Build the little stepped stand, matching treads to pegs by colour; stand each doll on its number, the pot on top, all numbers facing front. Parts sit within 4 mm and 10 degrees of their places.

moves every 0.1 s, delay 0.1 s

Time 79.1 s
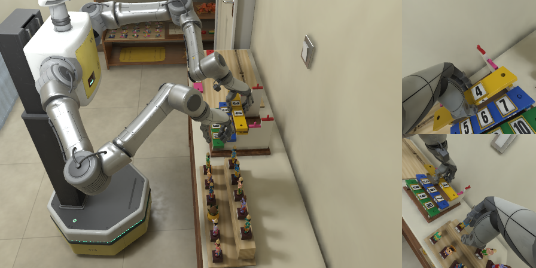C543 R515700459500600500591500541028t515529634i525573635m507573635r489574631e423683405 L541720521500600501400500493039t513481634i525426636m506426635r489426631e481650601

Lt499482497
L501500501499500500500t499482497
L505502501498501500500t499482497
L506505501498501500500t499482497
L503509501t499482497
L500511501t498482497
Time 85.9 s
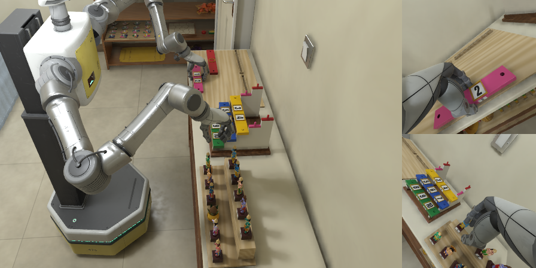C543 R515700459500600500591500541028t515529634i525573635m507573635r489574631e423684405 L499753625501600500400501493043t513480634i525421636m507421635r489422632e432660691

Li500508499
Lt500495500i499505499m500501500r500501500
Lt501488498i499507498m500503499
Lt502482497i499509498m500505499r500502499
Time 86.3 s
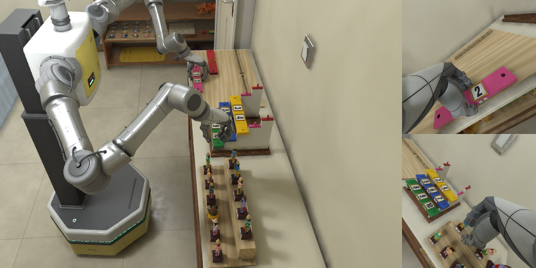C543 R515700459500600500591500541028t515529634i525573635m507573635r489574631e423684405 L499753625501600500400501493042t513481635i525424636m506421635r489422632e432660691

Lt501482497i499511498r500503499
L499499501t501483496i499512497m500505499
L499491501t501483497r500502500
L500479498t501483496
L504466488t501483497
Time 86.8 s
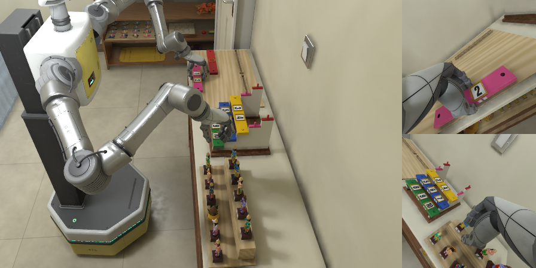C543 R515700459500600500591500541028t515529634i525573635m507573635r489574631e423684405 L499751626500600500400500493039t514479634i525424636m507423635r489422631e432659691

L509459477t501483497m500504499
L514461467t501483497r500503499e525483483
L518466460t501482497e534486476
L520471456t501482497e538489472
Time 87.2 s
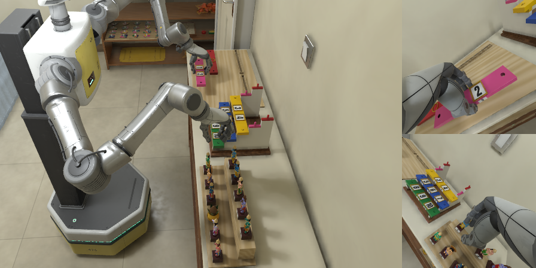C543 R514700459500600500591500541028t515529634i525573635m507573635r489574631e423684405 L504736615500600500400500493039t514479634i525424636m507423635r489423631e436652688

L520474454t501482496r500502500e539492469
L520475453501500499500t501482496e539490466
L519476453t501482496e537491464
L519477453t501482497e534489462
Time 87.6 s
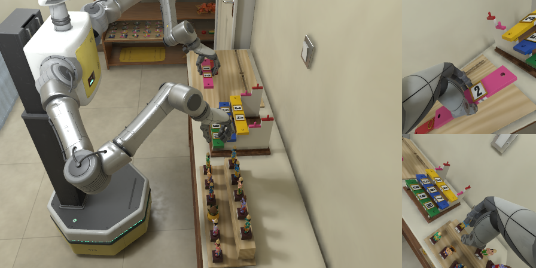C543 R515700459500600500591500541028t515529634i525573635m507573635r489574631e423683405 L512726596500600500400500493039t514479634i525424636m507423635r489423631e451648675

L519478453t501482497e532490459
L518478452t501482497e529489459
L518479451t501482496e527491457
L518479452t501482496e525492454
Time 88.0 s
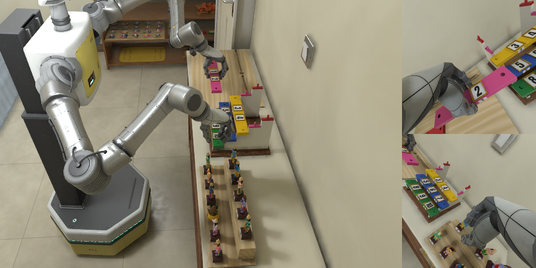C543 R515700459500600500591500541028t515529634i525573635m507573635r489574631e423683405 L520717576500600501400500493039t514479634i525424636m507423635r489423631e464643659

L519481452t501482496e522493455
L520482452t501482496e520495453
L522484453t501482497e518497451
L524486454t501482497e516499450
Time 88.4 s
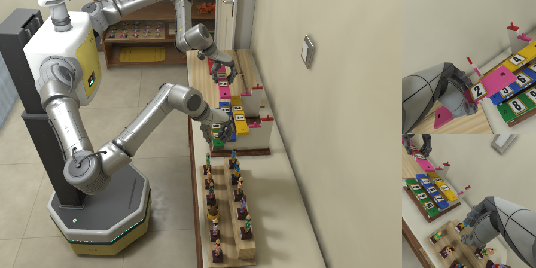C543 R515700459500600500591500541028t515529634i525573635m507573635r489574631e423683405 L528710556500600501400500493039t514479634i525424636m507423635r489423631e472640640

L526486454t501482497e514501449
L527488454t501482496e512504447
L528491455t501482496e509507447
L530497458t501482496e508512444
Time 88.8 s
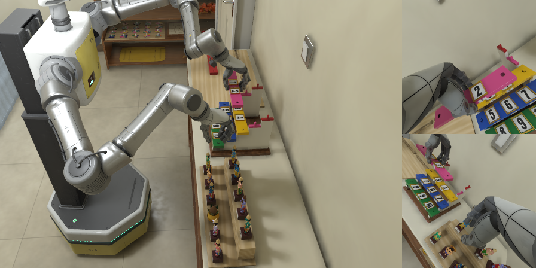C543 R515700459500600500591500541028t515529634i525573635m507573635r489574631e423683405 L539705536500600501400500493039t514479634i525424636m507423635r489423631e478639619

L531503462t501482496
L527512475t501482497
L520519489t501482497
L511516500t501482497
